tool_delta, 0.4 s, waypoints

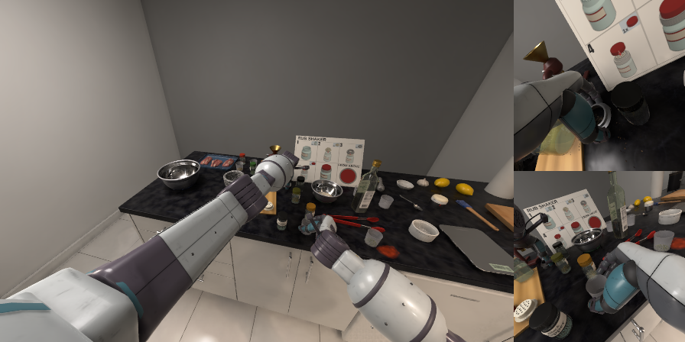R 233 592 530, -35 68 65, 88 0 48, 63, tips 21 16 154, 30 99 155, 6 99 154. L 189 621 891, 0 100 2, -5 2 -100, 62, tips 20 -15 153, 30 -96 155, 5 -98 155. Base. Camera 1555, 0 51 86, 100 0 0

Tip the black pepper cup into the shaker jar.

R500500500500500500501t500499500i500500500m500500500 L500512502496500502485t503463493i499522496m500514497 B500500500
